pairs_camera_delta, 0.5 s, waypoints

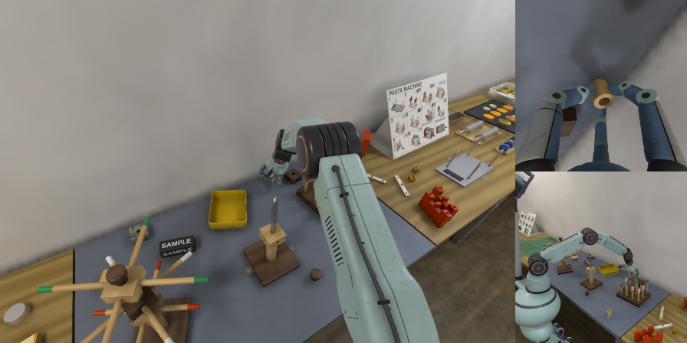R 54 19 1017, -19 47 86, -47 -82 34, 25, tips 0 -19 146, 19 10 146, -19 10 146. Base. Head -29 42. Camera 730, 0 -74 -67

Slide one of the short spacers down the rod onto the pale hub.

position x=+0 y=-34 z=-47 rotation rx=-0.5 ry=-0.8 rz=-1.3 grip=-15 thumb thumb_x=+0 thumb_y=+12 thumb_z=-6 index index_x=-16 index_y=-9 index_z=-8 middle middle_x=+16 middle_y=-9 middle_z=-8 | base forward=+0 left=+0 turn_left=+0.0 | head pan=+0.2 tilt=+0.0
